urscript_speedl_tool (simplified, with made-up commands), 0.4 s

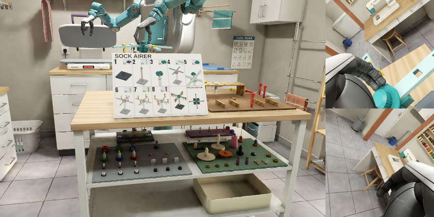R -546 -27 1863, -3 100 -4, -59 -5 -81, 27, tips 15 18 124, 15 76 125, 6 44 75. L -110 16 1477, 1 100 1, 89 -1 45, 47, tips 15 -16 125, 24 -78 125, 6 -78 125. Base. Camera 1208, 1 27 96, 100 -2 0

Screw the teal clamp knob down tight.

right: speedl(in_tool([0.000, 0.000, 0.000, 0.00, 0.00, 0.00]), a=5)
right: rq_move(184)
right: set_thumb([0.000, 0.000, 0.000])
right: set_index([0.000, 0.000, 0.000])
right: set_middle([0.000, 0.000, 0.000])
left: speedl(in_tool([-0.002, -0.003, -0.001, -0.01, 0.02, -2.03]), a=5)
left: rq_move(134)
left: set_thumb([0.000, -0.008, 0.000])
left: set_index([0.000, 0.003, 0.000])
left: set_middle([0.000, 0.000, 0.000])
set_base([0.000, 0.000, 0.000])
